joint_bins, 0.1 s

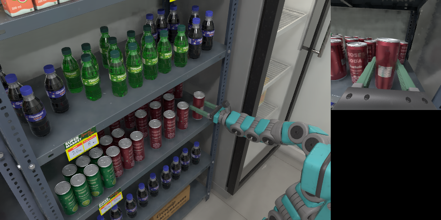R joints 28 -2 14 34 125 12 17, 615 -115 864, 99 14 0, 14 -99 0, 52. Torso joints 195. Camera -47 718 1718, 55 -53 -64, -70 -71 -1

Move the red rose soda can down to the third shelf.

127 129 126 128 132 129 127 134 128
